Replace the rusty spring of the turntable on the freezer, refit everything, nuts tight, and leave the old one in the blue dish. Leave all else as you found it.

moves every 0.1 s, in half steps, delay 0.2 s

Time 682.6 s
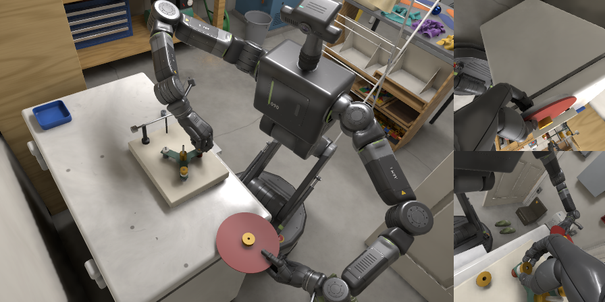C549 R498703429500600500593500464017t516531624i524562626m506563626r490540565l479539558e460639509 L551726345425476562518403485010t515465624i523440625m506440625r490457556l478459551e650691362

R502498502500390500500
R501498504500388500500t499513496r500500497l500500498
R501498504500388502500
R501498504500390502500r500501497l500500498e531492427
R501498504500390502500e542466434
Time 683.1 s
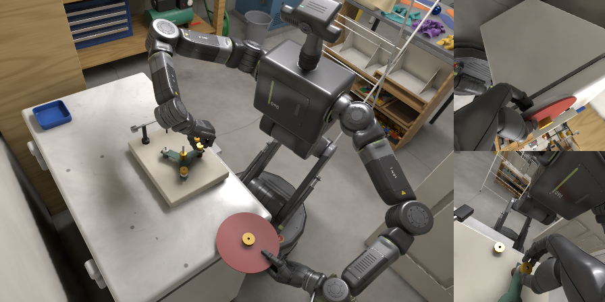C549 R498703429501600499581500559016t516530625i524561625m506563626r490540561l479540554e463642485 L551726345425476562518403485010t515465624i523440625m506440625r490457556l478459551e650690362

R501498504499388504500e553434447
R501498504499390504500r499501498l500501499e554428461 Li495529484
R499498504500390502500e551432475
R499498504500388502500e538448488
R499498504500386502500i498493498m500494497r500501499l500501499
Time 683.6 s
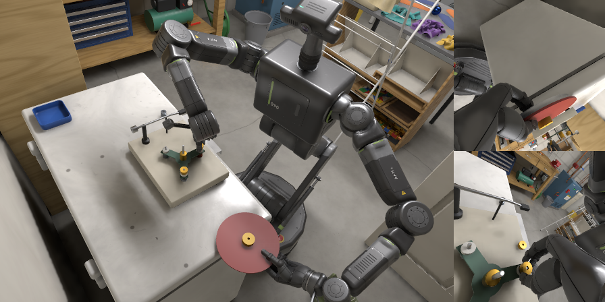C549 R498703429501600499496501600016t516531625i524562625m506563626r490541557l479540552e473632471 L551726345425476562518403485010t515465624i523440625m506440625r490457556l478459551e650690362

R499498504498388502500 Lm498526484
R499498504498390502500e493482529
R499498504498390502500
R499498504498388502500
R499498504498390500500e467500572
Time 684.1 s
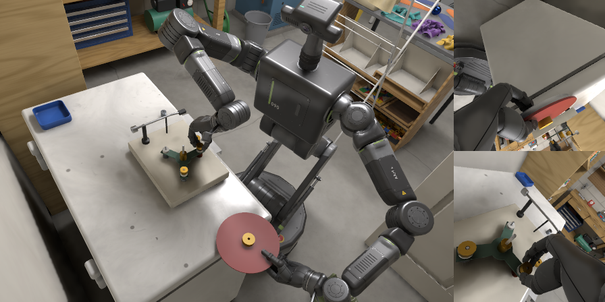C549 R498703429501600500409500542016t516531624i524562625m506563625r490542556l478542551e476623475 L551726345425476562518403485010t515465624i524440625m506440625r490457556l478459551e650690362

R499498504500390500500e456518586
R499498504500388502500
R499498504498388502500
R499498504498388500500e463546627
R499498504500392500500
